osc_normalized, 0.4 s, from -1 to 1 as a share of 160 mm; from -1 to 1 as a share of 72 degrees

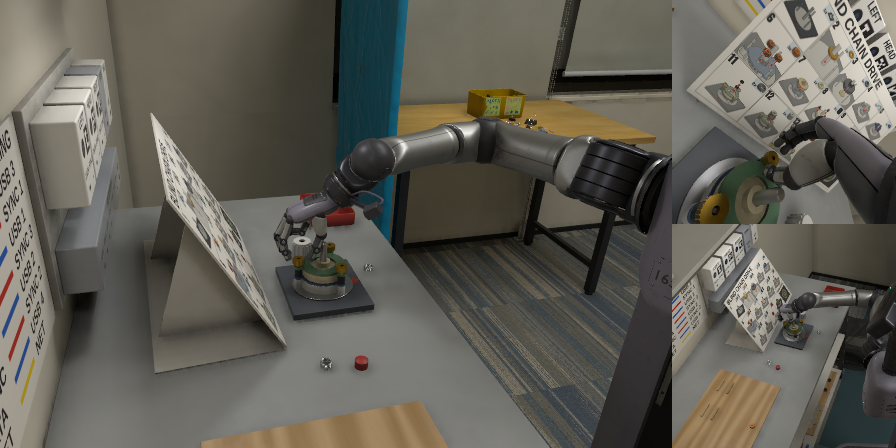R 442 -461 82, 10 -6 -99, 88 -47 12, 25, tips 13 21 105, 20 58 105, 5 58 105, -8 34 55. Base. Camera 872 263 546, -51 -74 -43, -83 56 4

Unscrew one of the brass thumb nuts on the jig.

[0.003, 0.006, -0.050, -0.002, 0.001, -0.491, 0.35, 0.000, 0.000, 0.000, 0.000, 0.000, 0.000, 0.000, 0.000, 0.000, 0.000, 0.000, 0.000, 0.000, 0.000, 0.000]
